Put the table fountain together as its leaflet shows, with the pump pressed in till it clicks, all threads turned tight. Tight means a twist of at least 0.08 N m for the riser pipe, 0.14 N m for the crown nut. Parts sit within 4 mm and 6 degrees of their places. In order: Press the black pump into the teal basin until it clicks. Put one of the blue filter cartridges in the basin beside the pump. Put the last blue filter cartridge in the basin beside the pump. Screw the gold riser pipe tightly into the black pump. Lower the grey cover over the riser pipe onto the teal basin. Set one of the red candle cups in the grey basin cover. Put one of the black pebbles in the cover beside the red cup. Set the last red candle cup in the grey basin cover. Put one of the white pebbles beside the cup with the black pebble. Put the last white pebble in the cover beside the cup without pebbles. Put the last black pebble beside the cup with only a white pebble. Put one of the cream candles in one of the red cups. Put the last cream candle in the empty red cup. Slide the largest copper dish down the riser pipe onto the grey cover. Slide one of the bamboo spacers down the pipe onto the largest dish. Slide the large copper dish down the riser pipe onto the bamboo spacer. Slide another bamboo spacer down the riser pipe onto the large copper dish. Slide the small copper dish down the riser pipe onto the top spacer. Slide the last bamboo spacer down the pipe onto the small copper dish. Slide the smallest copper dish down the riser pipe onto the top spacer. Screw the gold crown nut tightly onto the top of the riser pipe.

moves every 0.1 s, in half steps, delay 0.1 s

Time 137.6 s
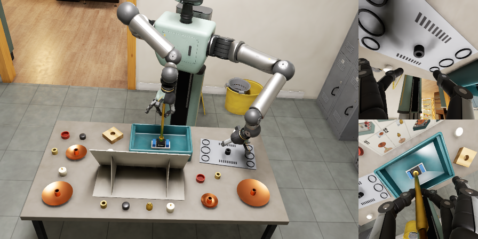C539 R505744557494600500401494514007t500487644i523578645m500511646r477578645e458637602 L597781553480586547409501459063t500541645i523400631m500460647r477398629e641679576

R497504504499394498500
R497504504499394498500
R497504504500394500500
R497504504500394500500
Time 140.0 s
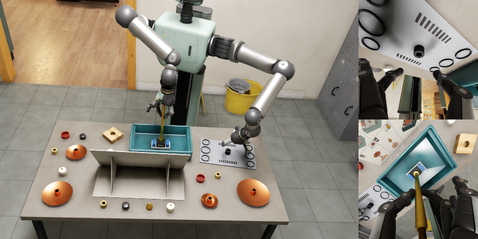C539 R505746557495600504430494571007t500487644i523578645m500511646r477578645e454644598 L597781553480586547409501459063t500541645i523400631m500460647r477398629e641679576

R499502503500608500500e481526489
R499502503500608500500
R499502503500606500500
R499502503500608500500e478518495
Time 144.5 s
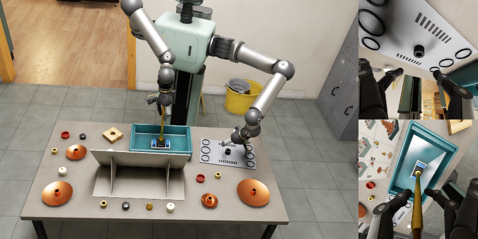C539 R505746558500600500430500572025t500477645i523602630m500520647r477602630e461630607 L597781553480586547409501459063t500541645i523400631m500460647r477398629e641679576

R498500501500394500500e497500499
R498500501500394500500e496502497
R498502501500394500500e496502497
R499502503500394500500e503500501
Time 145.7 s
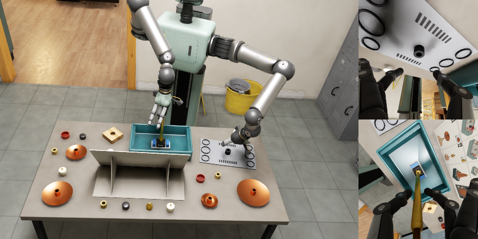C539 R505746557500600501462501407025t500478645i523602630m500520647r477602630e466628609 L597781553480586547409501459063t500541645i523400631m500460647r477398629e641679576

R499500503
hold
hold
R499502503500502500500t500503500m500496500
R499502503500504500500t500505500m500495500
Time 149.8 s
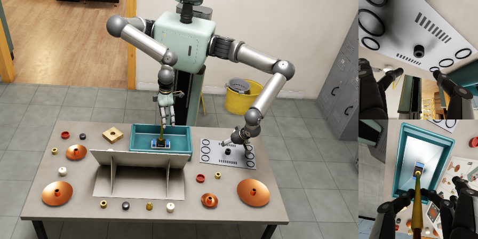C539 R505747557500600500525500403007t500485644i523578645m500511646r477578645e445653595 L597781553480586547409501459063t500541645i523400631m500460647r477398629e641679576

hold
hold
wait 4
R500498504500498500500t500511496m500484493
R500498504500496500500t500501500m500499500
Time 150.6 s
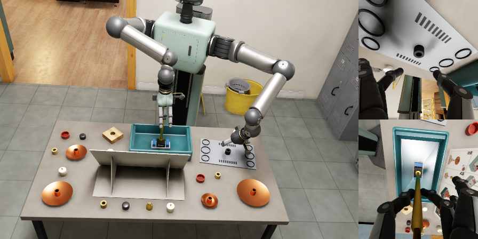C539 R505746557500600500522500402008t500485644i523578645m500511647r477578645e445653595 L597781553480586547409501459063t500541645i523400631m500460647r477398629e641679576

R502500504500494500500t500499500m500501500
R501500502500488500500
R499500503500452500500t500499499m500500499
R499500503500414500500t500499499e509476509
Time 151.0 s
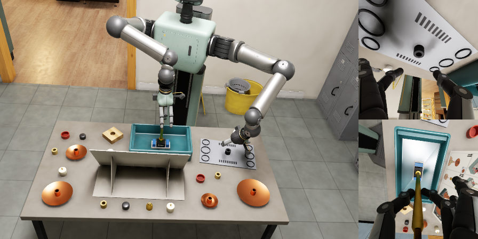C539 R505746557500600500531500405012t500483645i523578645m500513647r477578645e445652595 L597781553480586547409501459063t500541645i523400631m500460647r477398629e641679576

R499500503500396500500t500495499i500502499m500504499r500502499
R499500503500394500500t500492500i500512494m500509499r500513493
R499502503500394500500i500517491m500507500r500516491e512474512
R499502503500394500500t500497501i500514492r500515491
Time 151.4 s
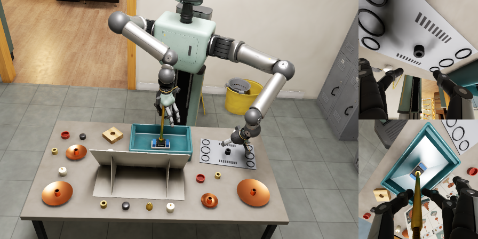C539 R505746557500600501592500461024t500477644i523588640m500519646r477588640e448647597 L597781553480586547409501459063t500541645i523400631m500460647r477398629e641679576

R500500504500392500500t500501501i500513491r500512491
R498500505499394498500i500509493r500509493e513472514
R497502504499392498500i500507494r500504496
R496500502498392501500r500504496
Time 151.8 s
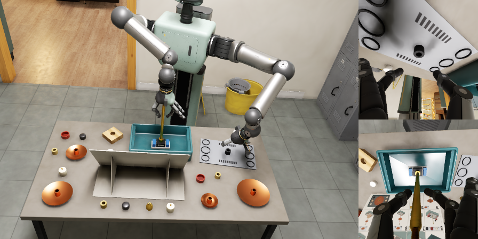C539 R505746558500600501595500530025t500478645i523600632m500520646r477598633e451641600 L597781553480586547409501459063t500541645i523400631m500460647r477398629e641679576

R497500504500394500500r500503497
R497500504500392500500i500503497e520474515
R499502503500394500500
R499502503500392500500r500501499
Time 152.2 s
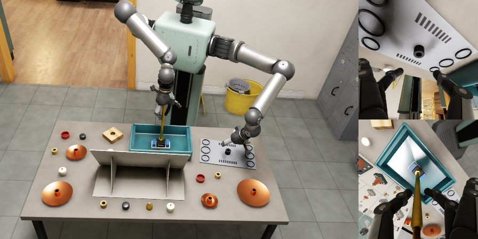C539 R505746558500600500545500589024t500478645i523600632m500520646r477602630e456636603 L597781553480586547409501459063t500541645i523400631m500460647r477398629e641679576

R499500503500392500500e523476516
R496500502499394498500
R496500502499392498500
R496502502500392500500e515488508
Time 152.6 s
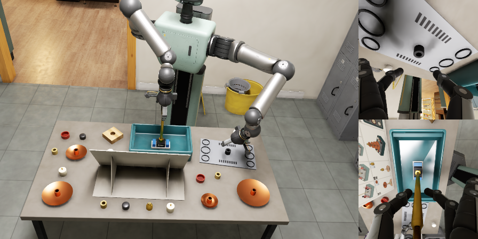C539 R505746558500600501467499594024t500478645i523600632m500520646r477602629e460631606 L597781553480586547409501459063t500541645i523400631m500460647r477398629e641679576

R498500501498394501500e511492506
R498500501500392500500e503498501
R499500503500392500500e495504498
R499502503500394500500e497502499
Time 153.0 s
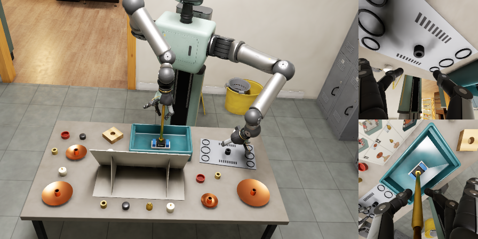C539 R505746558500600501409500541024t500478645i523600632m500520646r477602629e461630607 L597781553480586547409501459063t500541645i523400631m500460647r477398629e641679576

R499502503500394500500e500500500
R498500501500394500500e500500500
R498502501500392500500e503498501
R498502501500392500500e500500500
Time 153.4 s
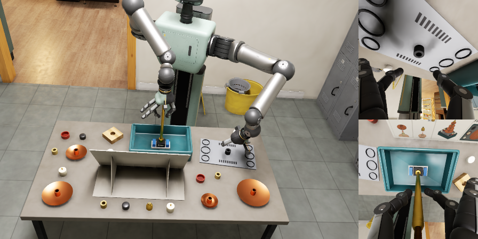C539 R505746557500600501407500464024t500478645i523600632m500520646r477602629e462630607 L597781553480586547409501459063t500541645i523400631m500460647r477398629e641679576

R499500503500392500500
R501500502500402500500
R501500502500436500500
R499502503
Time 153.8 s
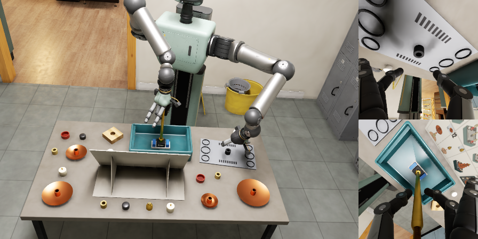C539 R505746557500600501456500410024t500478645i523600632m500520646r477602629e465629608 L597781553480586547409501459063t500541645i523400631m500460647r477398629e641679576

R497502504499496498500
hold
hold
R498500501500504500500t500503500i500503497m500499501
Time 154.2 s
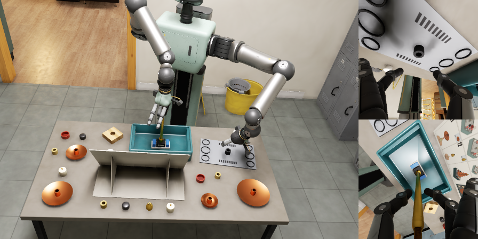C539 R505746557500600501460501408024t500478645i523600632m500520646r477602629e464629608 L597781553480586547409501459063t500541645i523400631m500460647r477398629e641679576

R498502501500506500500t500506500m500496501
R498502501500506500500m500495500
R498500501500506500500t500506500m500494500
R499500503500506500500t500506500i500503497m500494500
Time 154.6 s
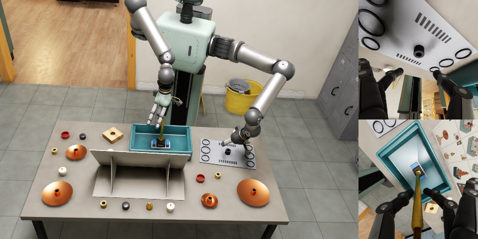C539 R505746557500600501456501410015t500483645i523600632m500516647r477602629e464629608 L597781553480586547409501459063t500541645i523400631m500460647r477398629e641679576

R499502503500506500500t500501500m500494500
R499502503500506500500t500500499m500494499
R498502501500512500500t500506498i500503497m500493497r500500501
R499502503500546500500t500515494i500501499m500483492r500496503
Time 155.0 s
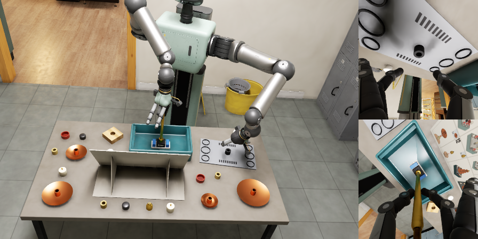C539 R505746557500600501452501412011t500484646i523599632m500512647r477603629e464629608 L597781553480586547409501459063t500541645i523400631m500460647r477398629e641679576

R499502503498584501500t500522490i500498502m500473485r500494505
R499500503498604501500t500523489i500495504m500471483r500494505
R497500504500608500500i500494504m500470483r500494505
R499500503499608498500i500494504r500494505
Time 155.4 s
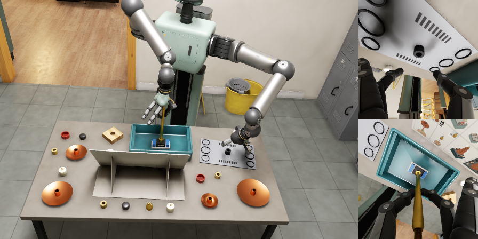C539 R505747557500600501410500457007t500486645i523595636m500511646r477597634e458634604 L597781553480586547409501459063t500541645i523400631m500460647r477398629e641679576

R499500503500606500500i500495504r500493505
R499500503500606500500i500493504r500493504
R499500503500606500500r500493504e481520489
R500500504500608500500i500496502r500493504
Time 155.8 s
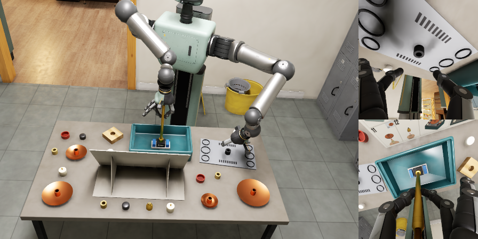C539 R505747557500600501406500534007t500487645i523587641m500511646r477589639e453639601 L597781553480586547409501459063t500541645i523400631m500460647r477398629e641679576

R500500504500608500500i500496502r500493504
R500500504500608500500i500495502r500493504
R499500503500606500500
R500500504500606500500i500496502r500496502e489522490
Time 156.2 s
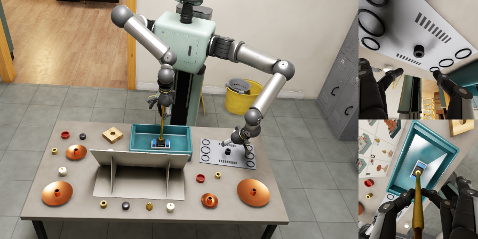C539 R505747558500600501460500591007t500487645i523581644m500511646r477581644e449645598 L597781553480586547409501459063t500541645i523400631m500460647r477398629e641679576

R502500504500606500500
R502500504500608500500
R500500504500606500500
R502500504500606500500e493522490
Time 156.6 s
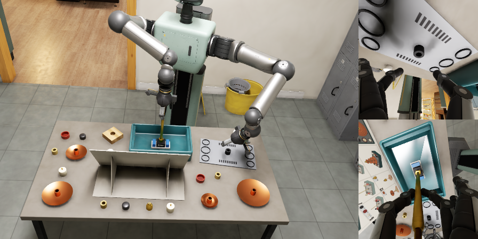C539 R505747557500600501537499593007t500486645i523579645m500511646r477578645e446650596 L597781553480586547409501459063t500541645i523400631m500460647r477398629e641679576

R502500504500606500500e502500499
R501500502500606500500
R501500502500606500500e502500499
R501500502500608500500e503498501
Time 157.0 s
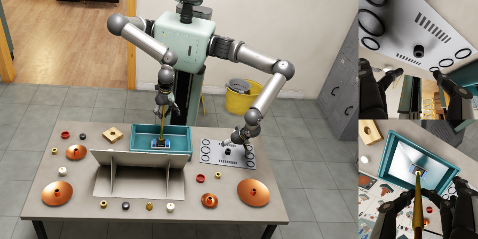C539 R505747557500600501592500539007t500486645i523578645m500511646r477578645e446651596 L597781553480586547409501459063t500541645i523400631m500460647r477398629e641679576

R501500502500608500500e502502499
R501500502500606500500e502500499
R501500502500606500500e499504498
R501500502500606500500e503496501
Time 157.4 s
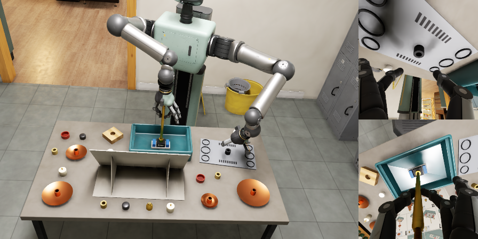C539 R505747557500600501592500461007t500486645i523578645m500511646r477578645e446652595 L597781553480586547409501459063t500541645i523400631m500460647r477398629e641679576

R501500502500608500500
R501500502500608500500e496512495
R498500501499600498500e498500501
R499500503500562500500
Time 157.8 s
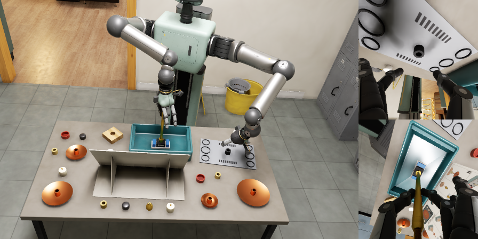C539 R505747557500600501537501407007t500486645i523578645m500511646r477578645e445652595 L597781553480586547409501459063t500541645i523400631m500460647r477398629e641679576

R501500502500524500500
hold
hold
R501500502500496500500t500516493i500499500m500477488
